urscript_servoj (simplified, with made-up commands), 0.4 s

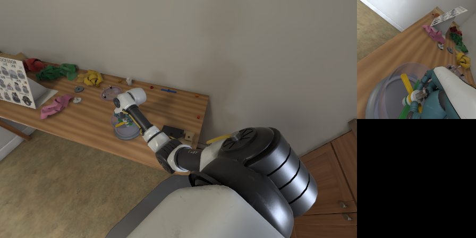R joints 30 -3 78 18 -77 -28, 586 -147 70, -2 5 -100, 86 51 1, 11, tips 18 28 106, 18 65 108, 6 45 64, -10 42 58, -22 41 52. Torso joints 456. Base. Head -43 53. Camera 46 -54 691, 44 -41 -80, -68 -73 0
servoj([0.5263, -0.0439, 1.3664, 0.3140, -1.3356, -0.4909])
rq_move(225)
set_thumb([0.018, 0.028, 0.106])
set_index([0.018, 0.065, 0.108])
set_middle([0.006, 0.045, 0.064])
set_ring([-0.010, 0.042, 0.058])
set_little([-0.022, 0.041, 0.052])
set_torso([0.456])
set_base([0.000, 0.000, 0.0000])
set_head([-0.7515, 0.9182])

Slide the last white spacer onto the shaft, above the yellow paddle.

servoj([0.5217, -0.0433, 1.3624, 0.3143, -1.3269, -0.4943])
rq_move(235)
set_thumb([0.016, 0.029, 0.105])
set_index([0.018, 0.060, 0.107])
set_middle([0.006, 0.045, 0.066])
set_ring([-0.010, 0.043, 0.057])
set_little([-0.021, 0.042, 0.053])
set_base([0.000, 0.000, -0.0001])
set_head([-0.7487, 0.9186])
